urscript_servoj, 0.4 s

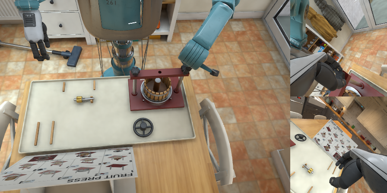R joints 103 69 -75 131 75 -88 61, 423 -269 289, 0 0 -100, 100 0 0, 39, tips 15 20 124, 22 74 126, 4 73 125. L joints 110 25 -114 69 122 -115 -161, 461 243 206, -1 -2 -100, 93 -36 0, 25, tips 13 -26 124, 22 -66 125, 3 -68 125. Torso joints 377. Base. Camera 932 -12 860, -47 10 -88, 10 99 6
servoj([1.8037, 1.2056, -1.3165, 2.2825, 1.3062, -1.5292, 1.0637]) # right
rq_move(152) # right
set_thumb([0.015, 0.020, 0.124]) # right
set_index([0.022, 0.074, 0.126]) # right
set_middle([0.004, 0.073, 0.125]) # right
servoj([1.9197, 0.4447, -1.9876, 1.2039, 2.1340, -2.0045, -2.8098]) # left
rq_move(187) # left
set_thumb([0.013, -0.026, 0.124]) # left
set_index([0.022, -0.066, 0.125]) # left
set_middle([0.003, -0.068, 0.125]) # left
set_torso([0.377])
set_base([0.000, 0.000, 0.0000])

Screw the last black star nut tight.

servoj([1.8030, 1.2065, -1.3167, 2.2824, 1.3058, -1.5284, 1.0633]) # right
rq_move(151) # right
set_thumb([0.015, 0.019, 0.124]) # right
set_index([0.021, 0.074, 0.126]) # right
servoj([1.9107, 0.4515, -1.9792, 1.1761, 2.1723, -1.9980, -2.7308]) # left
rq_move(176) # left
set_thumb([0.013, -0.025, 0.124]) # left
set_index([0.021, -0.068, 0.125]) # left
set_middle([0.004, -0.071, 0.126]) # left
set_base([0.000, 0.000, -0.0001])
